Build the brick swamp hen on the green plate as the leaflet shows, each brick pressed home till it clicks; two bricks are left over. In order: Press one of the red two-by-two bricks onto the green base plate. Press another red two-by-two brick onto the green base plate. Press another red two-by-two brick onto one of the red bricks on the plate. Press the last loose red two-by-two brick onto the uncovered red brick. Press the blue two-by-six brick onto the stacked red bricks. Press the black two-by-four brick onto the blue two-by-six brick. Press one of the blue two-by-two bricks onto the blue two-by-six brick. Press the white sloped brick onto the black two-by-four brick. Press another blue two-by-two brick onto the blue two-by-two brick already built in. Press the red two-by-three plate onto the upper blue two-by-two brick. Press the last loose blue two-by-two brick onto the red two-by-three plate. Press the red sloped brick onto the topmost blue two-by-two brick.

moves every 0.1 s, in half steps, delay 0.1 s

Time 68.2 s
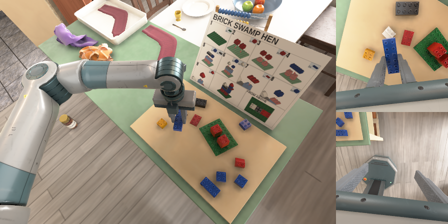C560 R538605197500600500557500418128e576549122 L489659327500600500599500485031e402590327

L595492463502454499500
L595492463502456499500
L594492462502456499500e602500485
L592494463501456497500e598494483
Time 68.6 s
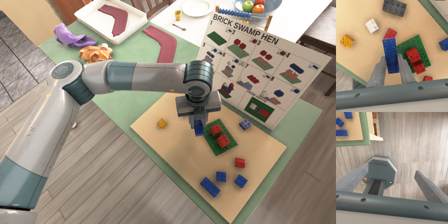C560 R538605197500600500557500418128e576549122 L507658321500600500599500513031e420590327

L583498466501460497500e590496481
L572504471501466497500e575506481
L551506480500474500500
L531512485500482500500
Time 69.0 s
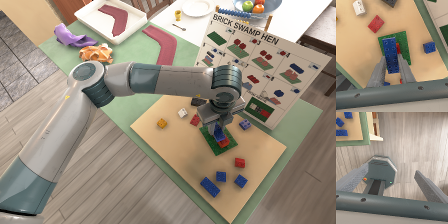C560 R539604196500600500557500418128e576549121 L522658315500600500593500537031e435590324

hold
L504504495
hold
hold
hold
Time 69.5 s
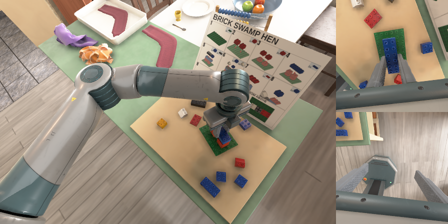C560 R538605196500600500557500418128e576549121 L524660314500600500591500542031e440591322

L498500501500498500500
L497504502
L496506500
L497508499
L499508498
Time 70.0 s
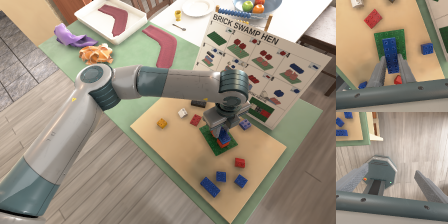C560 R538605196500600500557500418128e576549121 L524661314500600500590500543031e439592322

L499508498
L499510498
L499514498
L499518498
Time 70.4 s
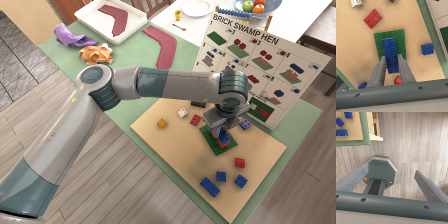C560 R538604196500600500557500418128e576549121 L524662314500600500590500543031e439592322

L499520498
L499524498
L499526498
L499514498
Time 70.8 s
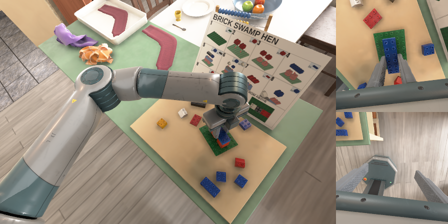C560 R538605196500600500557500418128e576549122 L524662314500600500590500543031e440593322

L499508498
L499506498
hold
hold
hold
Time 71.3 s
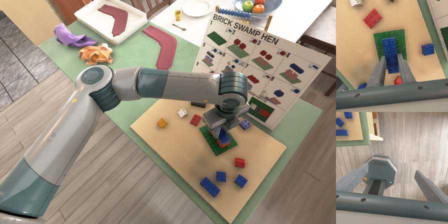C560 R538605196500600500557500418128e576549122 L524662314500600500590500543031e439593322

L499502498
L499500498500500500519
hold
hold
hold
